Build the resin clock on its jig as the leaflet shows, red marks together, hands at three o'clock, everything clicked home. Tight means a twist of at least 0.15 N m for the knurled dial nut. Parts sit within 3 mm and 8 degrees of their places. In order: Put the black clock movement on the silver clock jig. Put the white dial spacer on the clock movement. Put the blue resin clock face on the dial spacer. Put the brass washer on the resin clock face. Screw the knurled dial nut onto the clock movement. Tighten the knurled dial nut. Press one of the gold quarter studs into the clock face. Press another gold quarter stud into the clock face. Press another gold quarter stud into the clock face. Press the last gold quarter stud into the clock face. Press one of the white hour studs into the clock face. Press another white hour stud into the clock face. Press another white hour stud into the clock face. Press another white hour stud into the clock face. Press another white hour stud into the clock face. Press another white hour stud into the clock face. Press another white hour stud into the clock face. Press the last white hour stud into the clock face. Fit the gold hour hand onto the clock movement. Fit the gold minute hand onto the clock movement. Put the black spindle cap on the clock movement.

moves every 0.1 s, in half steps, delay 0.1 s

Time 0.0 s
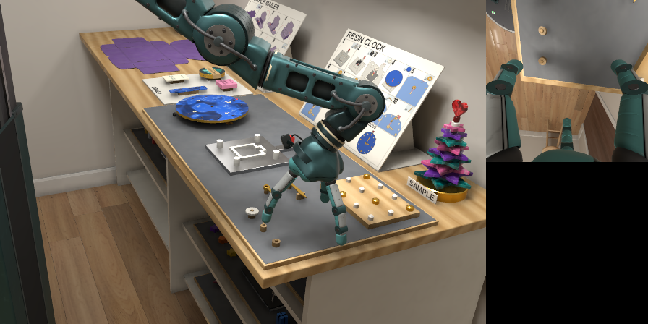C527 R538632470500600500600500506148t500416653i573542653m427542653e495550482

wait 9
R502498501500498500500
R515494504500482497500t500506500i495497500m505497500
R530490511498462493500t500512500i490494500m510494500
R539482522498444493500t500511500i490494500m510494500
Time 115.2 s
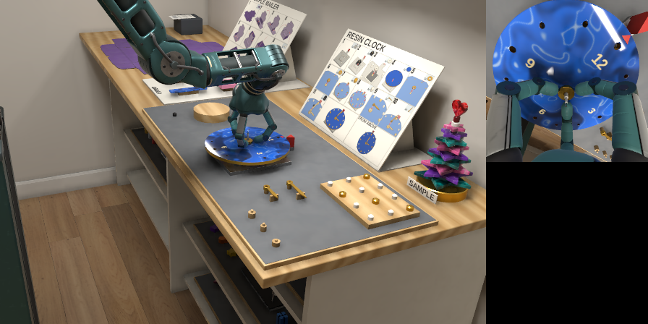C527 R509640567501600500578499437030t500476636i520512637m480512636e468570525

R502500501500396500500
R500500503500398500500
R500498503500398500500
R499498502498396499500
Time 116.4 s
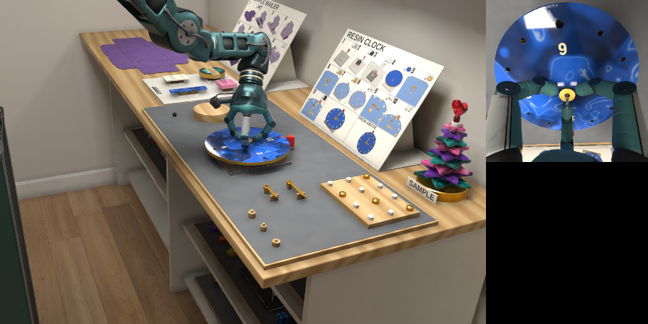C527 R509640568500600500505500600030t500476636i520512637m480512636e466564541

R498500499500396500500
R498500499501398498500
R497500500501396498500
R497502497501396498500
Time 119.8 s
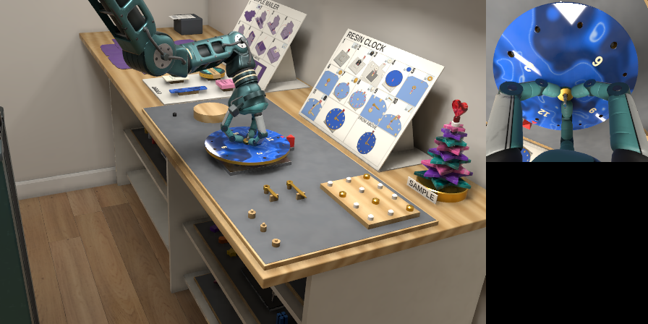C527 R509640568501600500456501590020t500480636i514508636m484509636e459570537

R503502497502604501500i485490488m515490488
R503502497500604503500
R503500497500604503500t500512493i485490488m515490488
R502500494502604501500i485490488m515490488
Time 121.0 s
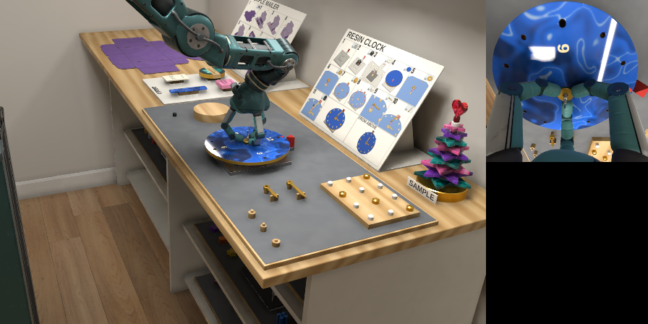C527 R510640568500600499597499475020t500480636i514508636m485509636e472566529

R497502495503606500500i485490488m515489487
R495502496503604500500i485490488m515489487
R495502496503604500500i485490488m515489487
R494502498501606498500i486490488m515489487
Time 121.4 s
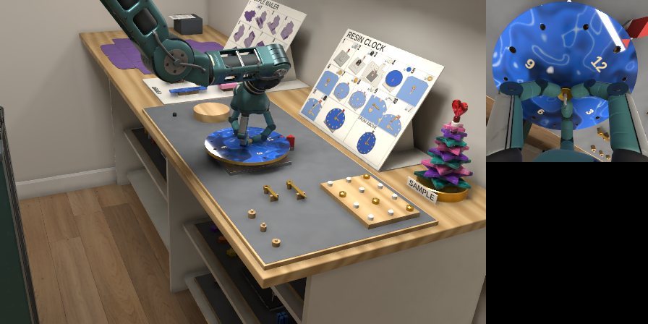C527 R510640568500600499560499420020t500480636i514508636m485509636e463574522

R494502498501606498500i486490488m515489487
R494502498501604498500i486490488m515489487
R496502499501602498500i486490488m515489487
R494502501501590498500i486490488m515489487
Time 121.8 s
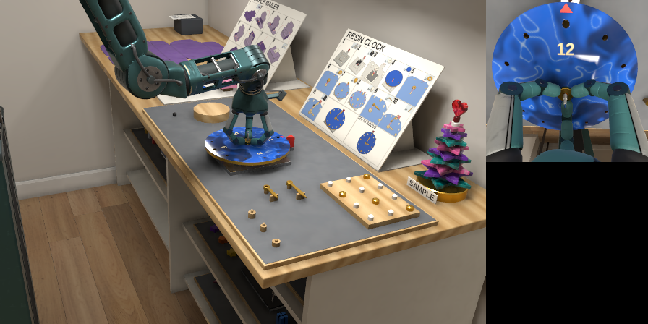C527 R510640567499600499488499401020t500480636i514508636m485509636e451580516

R496500502501570498500i486490488m515489487
R496500502501540498500i486490488m515489487
Ri486489488m515488487
Ri486489488m515488487
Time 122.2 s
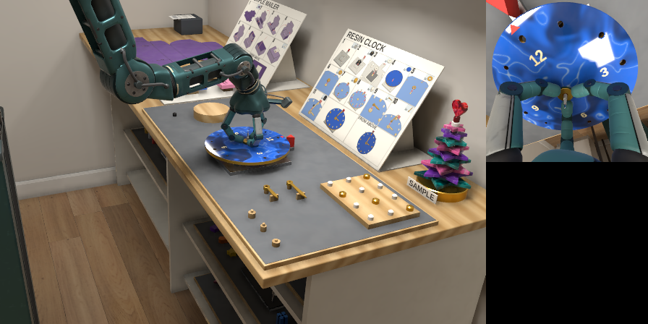C527 R509640567499600500440499420020t500480636i514508636m484509636e445582515

R499500502501500498500i486489488m515488487
Ri486489488m515488487
Rt500510494i488491490m512490489
Rt500504498i495496497m505496497
Rt500499500i501500500m499500500
hold
Rt500498500i502501500m498501500
Rt500497500i502501500m497502500
Rt500496500i503502500m497502500
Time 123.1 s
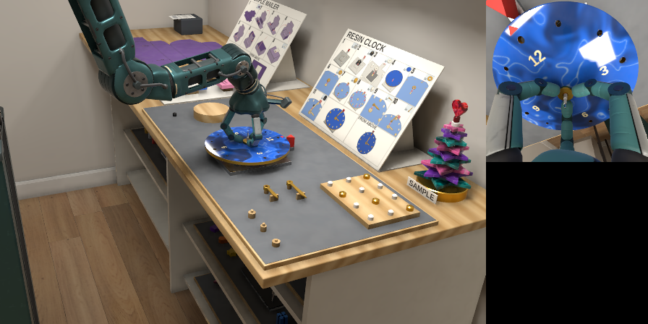C527 R509640567500600500440500420022t500479636i516509637m484509636e445582515

hold
Rt500500499
Rt500501500i502501500m499501500
R500500500500498500500i502501500
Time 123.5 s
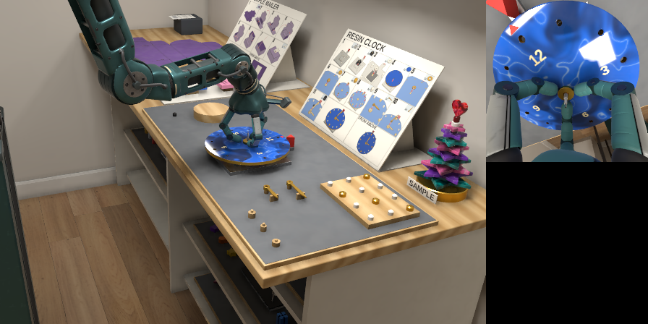C527 R509640568500600500440500420029t500475636i518511637m481511636e445582515

R500500500500480500500t500501501
R501500498500456500500
R501500498500430500500
R503500500500410500500
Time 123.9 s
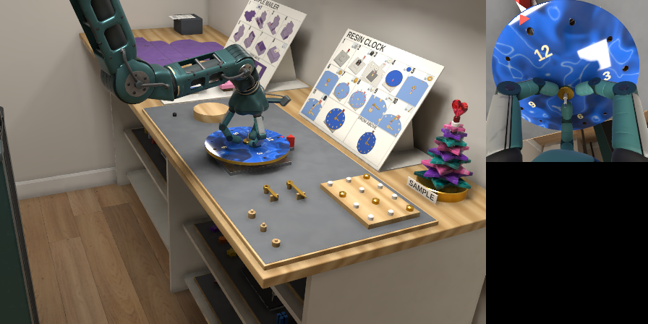C527 R509641567500600500466499406030t500476637i520512637m480511636e448581515

R503500500500400500500
R503498500501398498500
R503498500500398500500
R502500501500398500500
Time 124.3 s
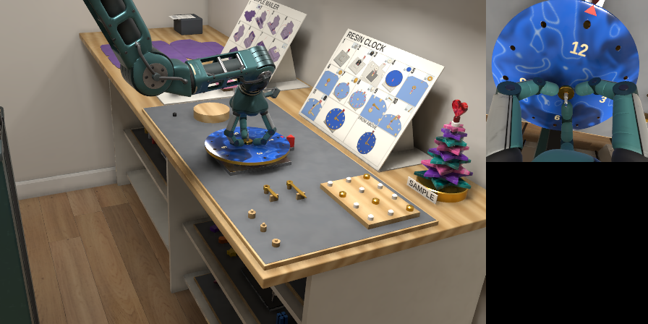C527 R509641567501600499539499408030t500477637i520512637m480511636e458577519

R503500503500398500500
R502500501500398500500
R502498501499398502500
R502498501499398502500
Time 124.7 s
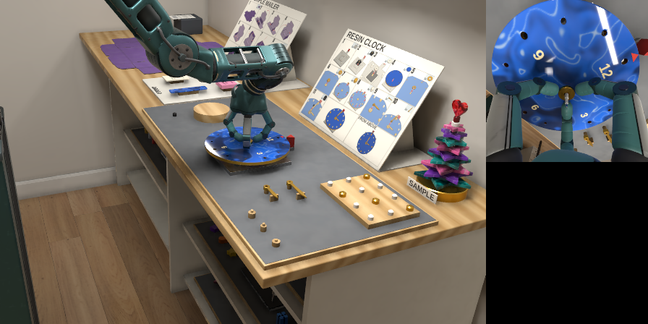C527 R509641567501600500588499452030t500477637i520512637m480511636e467570525

R502498501500398500500
R500500503500398500500
R500500503500398500500
R499498502500398500500
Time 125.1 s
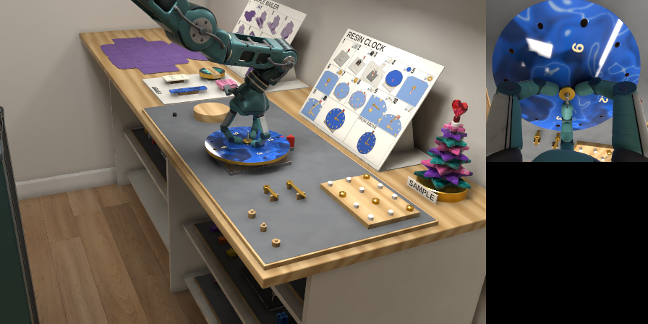C527 R510641568500600501594499534030t500477637i520512637m480511636e477557538

R497498503498398499500
R497500503498398499500
R499500502498398499500
R497500500498398499500
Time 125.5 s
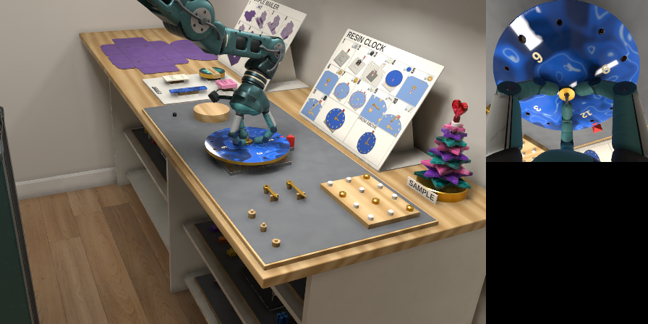C527 R510640568500600500553500585030t500477637i520512637m480511636e474556542

R497500500500398500500
R497502500500398500500
R497502500500398500500
R497500500500398497500
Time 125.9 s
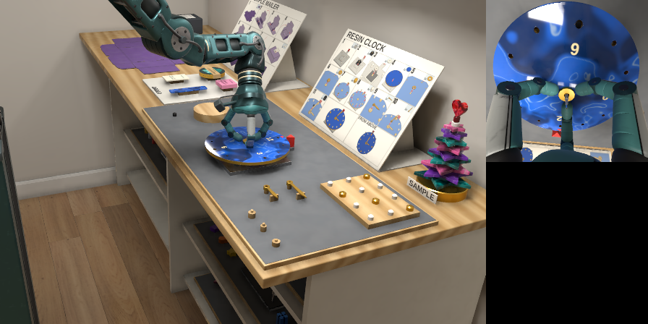C527 R509640568499600500481500598030t500477637i520512637m480511636e463566540

R498500499500398497500
R497500497500398500500
R498500499500398500500
R498502499501398498500
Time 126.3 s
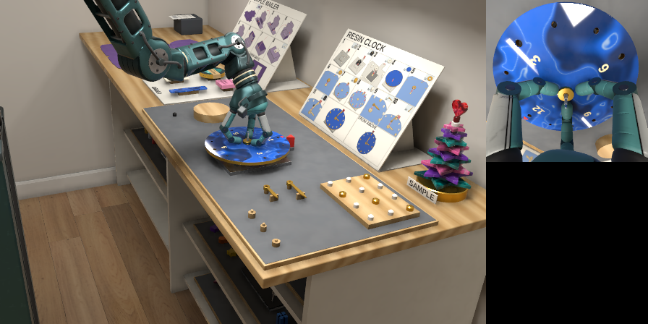C527 R509640568499600499413500550030t500477637i520512637m480511636e450577528

R500502497501398498500
R500500497501400498500
R500500497501414498500
R500500497501432498500
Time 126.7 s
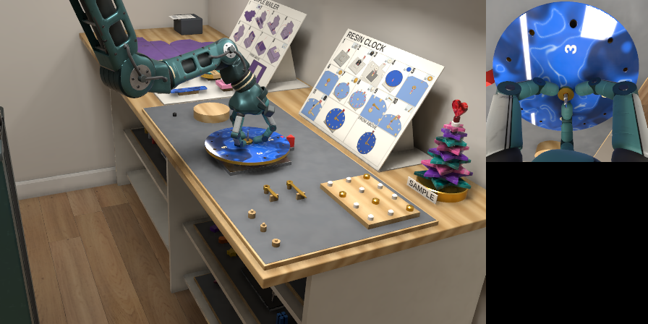C527 R509640568500600499401500488030t500477637i520512637m480511636e445581521

R501500498500460500500
hold
hold
hold
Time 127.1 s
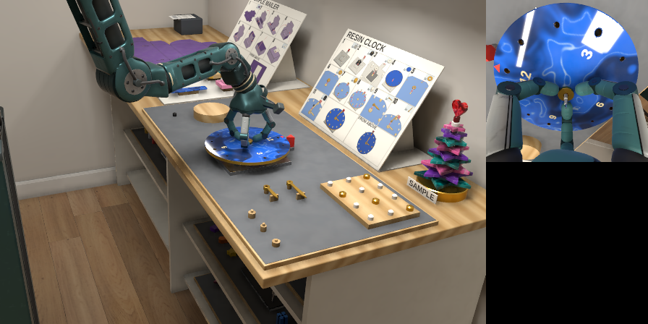C527 R509640568500600499407500464030t500477637i520512637m480511636e444582517

Rt500505500i495497500m504498500
hold
Rt500505500m504498500
Rt500499499i495497499m504498500
Rt500500499i499499499m501500500
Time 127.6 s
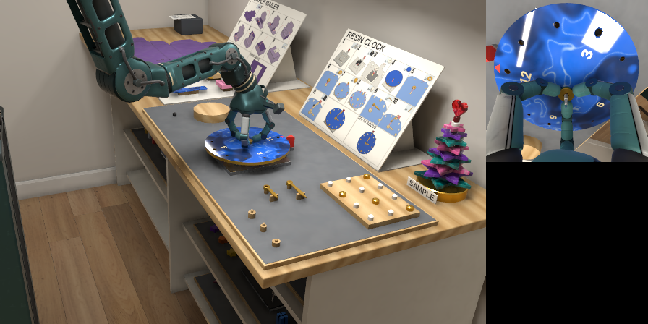C527 R509640568500600500407500464022t500480637i516509637m483510637e444582517

Rt500504497i494496496m506497496
Rt500510494i488493491m512493491
Rt500514492i484490487m516491487
R499500502500510500500t500513492
R499500502500532500500
R497502500502556501500t500509494i488493491m512493491
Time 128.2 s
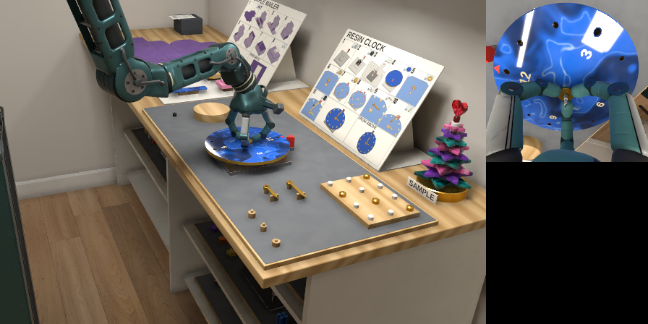C527 R509640568500600500406500467020t500480636i515508636m485509636e444582517

R499502502502580501500t500510494
R499502502499596502500t500511493i486492489m514492489
R499502502497600500500t500512493i485491488m515491488
R499502502497600500500i485491488m515491488
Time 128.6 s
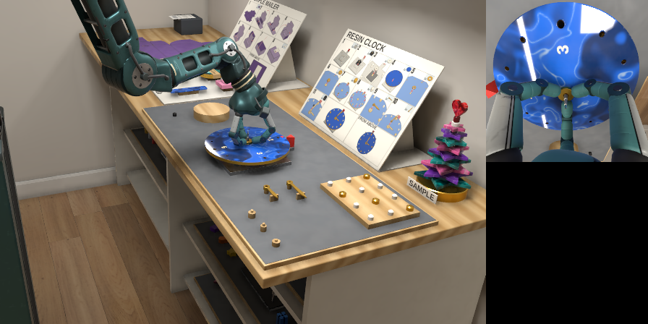C527 R509640568500600500404500529020t500480636i515508636m485509636e448579526

R500502500499602502500i485491488m515490488
R502502501499602502500i485490488
R502502501499600502500
R501502498499600502500
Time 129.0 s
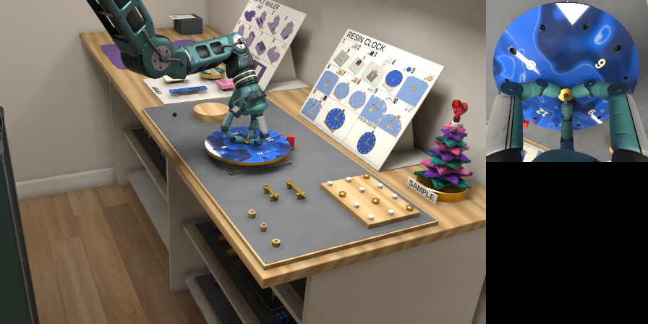C527 R509640568500600500450500586020t500480636i515508636m485509636e458571536

R501502498500600500500
R501502498500602500500
R503502497500602503500
R503500497500600503500
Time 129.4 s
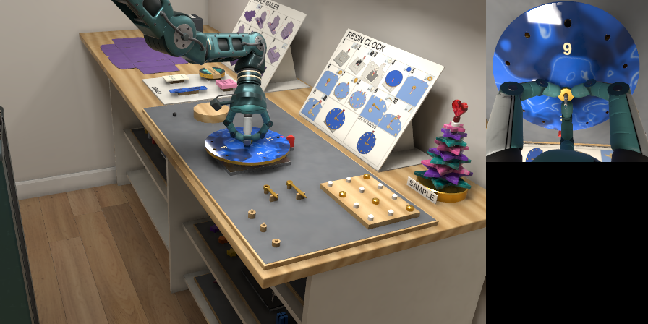C527 R509640568501600500512500599020t500480636i515508636m484509636e466563541

R503500497502600501500
R501500496500602500500
R501500496500602500500
R501500496502600501500
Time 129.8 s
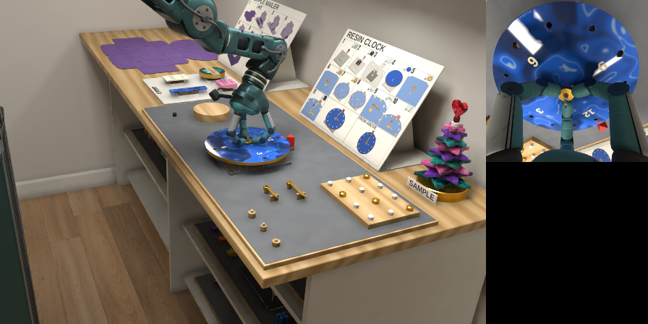C527 R509640568501600499576500565020t500481636i515509636m485509636e476554542

R501500496503600500500i485490487m515490487
R499502494501602498500
R499502494501602498500i485490487m515490487
R499502494503600500500i484490487m515490487
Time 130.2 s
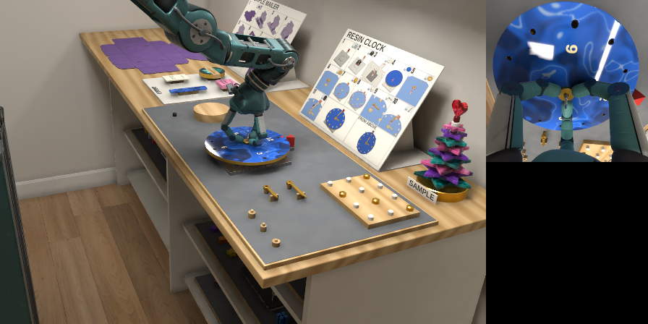C527 R510641568500600499599500487020t500481636i515509636m485509636e473564531

R499502494503602500500i484490487m515490487
R498500496500602500500i484490487m515490487
R498500496500602500500i484490487m515490487
R497502495501602498500i484490487m515490487
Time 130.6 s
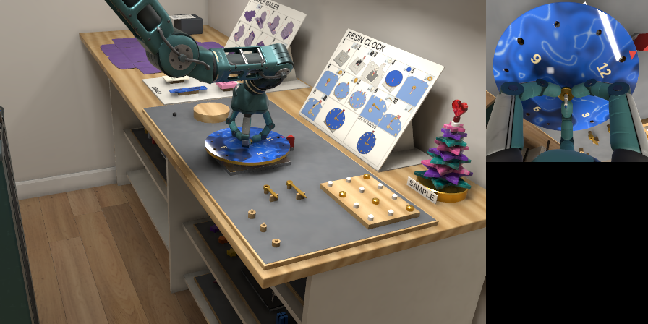C527 R510641568499600499565500424020t500481636i515509636m485509636e463574522

R495502496500604497500i484490487m515490487
R495502496500604497500i484489487m515490487
R496502499501604498500t500512492i485489487m515490488
R498502499501596498500i484489487m514490488
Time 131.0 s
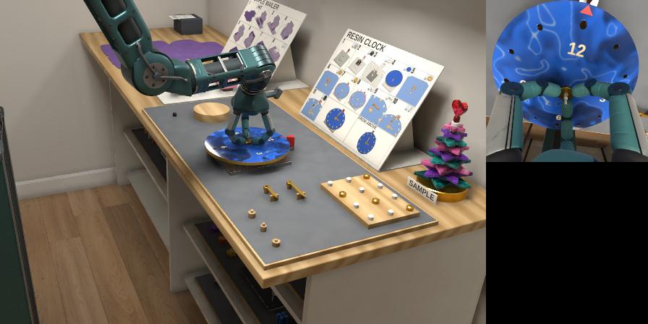C527 R509640567499600499497499400020t500480637i515509637m485508635e451580516

R501502498500580497500i483489486m513491490
R501504498500556497500i484489486m513491489
R498504499500528497500i484489486m513491489
Ri484489486m513490488
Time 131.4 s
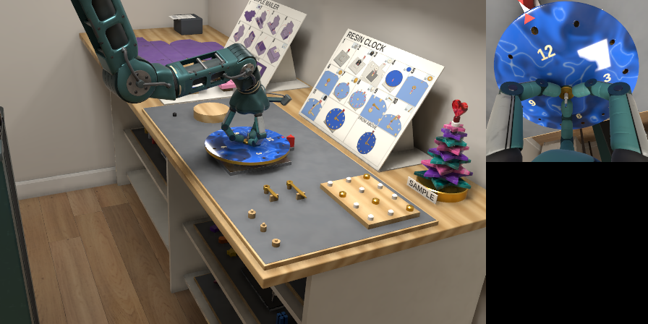C527 R509640568499600500450500414020t500480636i515509636m485508635e446582515

Ri484489486m513490488
Ri484488487m513490489
Rt500507496i490493493m508494494
Rt500501500i499499500m501499500
Rt500499500i501500500m499500500
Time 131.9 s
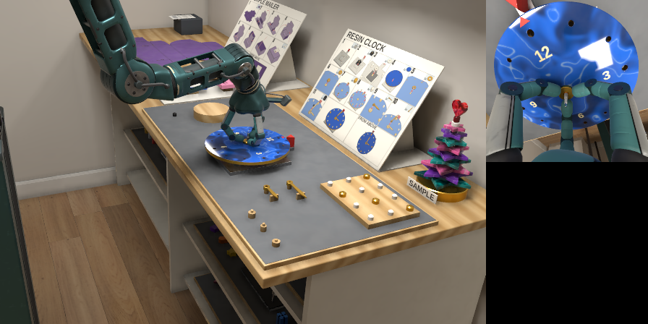C527 R509640568500600500449500414020t500480636i515509637m486508635e446582515

Rt500498500i502501500m498501500
Rt500497500i502501500m497502500
Rt500497500i503502500m497502500
Rt500496500i503502500
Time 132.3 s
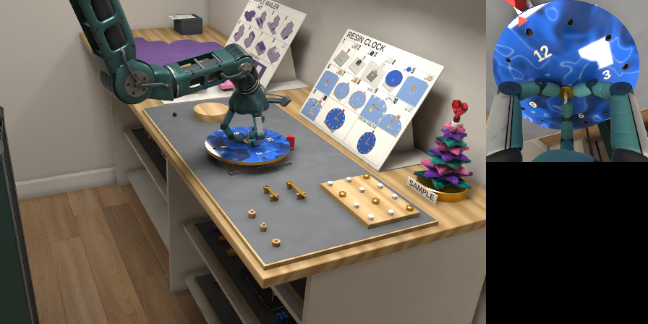C527 R509641568499600500448500415024t500478636i517510636m484509636e446582515

Ri502501500m498501500
Rt500499500i502501500m498501500
Rt500501500
Rm498501501
Rt500502500
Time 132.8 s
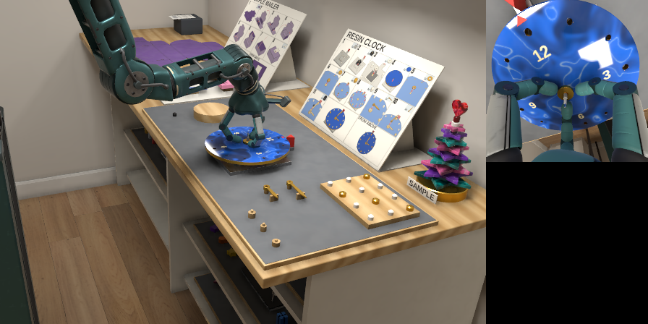C527 R509641568500600500448500415030t500476636i520512636m480511636e446582515

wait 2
R501500498500484500500
R501500498500464500500
R501500498500444500500
R501500498500430500500
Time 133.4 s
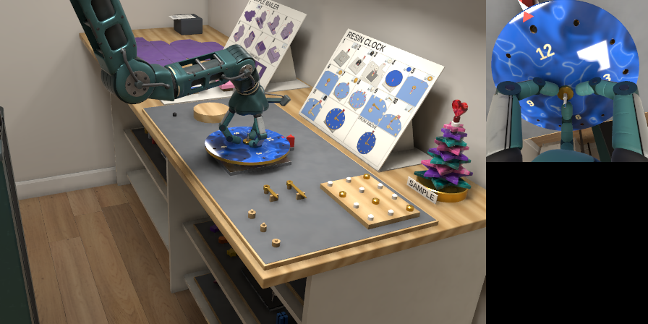C527 R509641567500600500459500409030t500477636i520512636m480512636e447582515

R501500498500424500500t500500501
R503500500500426500500
R502500501500436500500
R502498501502450501500
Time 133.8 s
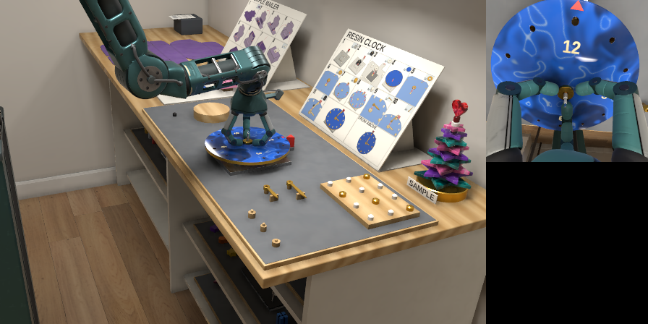C527 R509641567500600499517499401030t500477637i520512636m480512636e456578518

R500498500502472501500t500500499
hold
hold
hold
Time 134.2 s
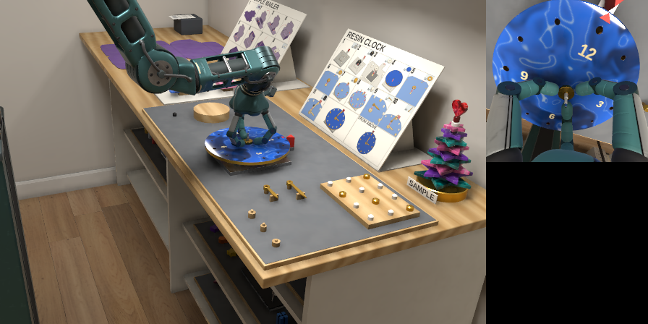C527 R509641567500600500534500406030t500477636i520512636m480512636e458577519

Rt500505500i496498500m504498500
hold
Rt500501500i496498500m504497500
Rt500498500i496497500m504497500
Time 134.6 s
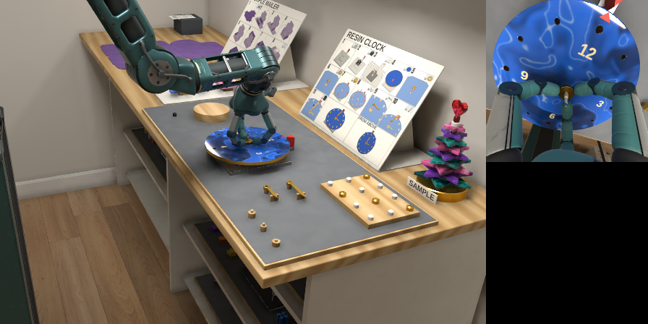C527 R509640568500600500534500406024t500479637i518510637m483510636e458577519

Ri500500499m504498500
Rm504497500
Ri501501500m505497500
Rt500505498i493496497m505497497
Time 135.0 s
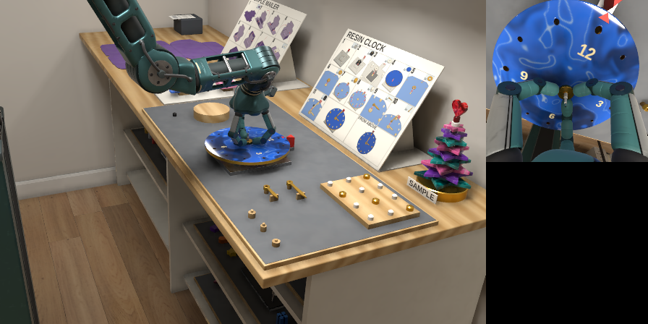C527 R509640567500600500534500406022t500477637i517510636m486508637e458577519

Rt500509496i489494494m508495493
Rt500509495i488493493m508495492
R502502501500512500500i489494493
R502502501500534500500
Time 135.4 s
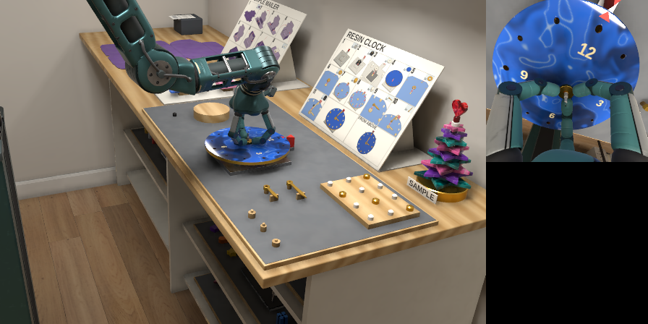C527 R509640567500600500533500406020t500479636i516509636m488507636e457577518

R500502500497562500500i488493492m510494492
R498502499497590500500t500508495m511493491
R497504500500596500500t500509495m512492490
R500504500501582498500i488493491
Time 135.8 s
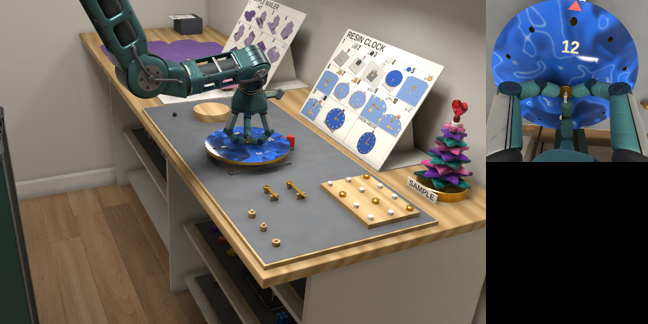C527 R509640567500600499493499400020t500479635i515509636m487508636e452580516

R502504501501556498500t500511494i487492491m513492490
R503506500500528500500i486492490
Rt500511494m514491489
Rt500512493i485491489m515491488
